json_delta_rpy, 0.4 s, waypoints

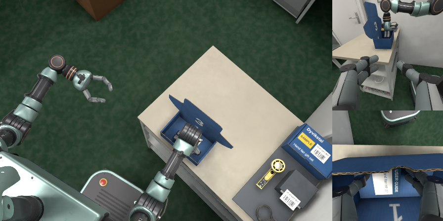R 498 -230 843, 0 0 -100, 17 98 0, 79, tips 0 -49 145, 12 47 147, -12 47 147. L 493 176 958, 4 -95 -31, -99 1 -14, 40, tips 0 29 145, 12 -28 147, -12 -28 146. Base. Camera 238 -277 2234, 24 14 -96, 51 -86 0

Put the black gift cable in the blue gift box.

{"right": {"position": {"x": -2.6, "y": -4.6, "z": 65.4}, "rotation": {"roll": -2.4, "pitch": -9.1, "yaw": 0.2}, "grip": 0.63, "thumb": {"thumb_x": 0.0, "thumb_y": -0.4, "thumb_z": 0.0}, "index": {"index_x": 0.0, "index_y": 0.4, "index_z": 0.0}, "middle": {"middle_x": 0.0, "middle_y": 0.4, "middle_z": 0.0}}, "left": {"position": {"x": -0.3, "y": 0.1, "z": 0.2}, "thumb": {"thumb_x": 0.0, "thumb_y": 0.4, "thumb_z": -0.3}, "index": {"index_x": 0.0, "index_y": 0.3, "index_z": 0.1}, "middle": {"middle_x": 0.0, "middle_y": -0.3, "middle_z": -0.3}}}
